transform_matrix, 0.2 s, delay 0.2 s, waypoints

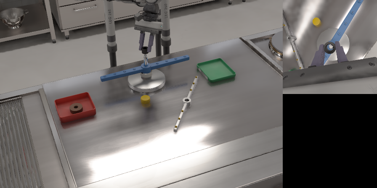R 704 -34 174, 36 -24 -90, -55 -84 1, 28. Camera 2325 -223 1152, -80 8 -60, 13 99 -4
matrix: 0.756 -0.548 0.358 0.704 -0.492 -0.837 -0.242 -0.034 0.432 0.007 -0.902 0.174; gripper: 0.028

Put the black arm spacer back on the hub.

matrix: 0.754 -0.551 0.358 0.705 -0.495 -0.835 -0.242 -0.034 0.433 0.005 -0.902 0.156; gripper: 0.015
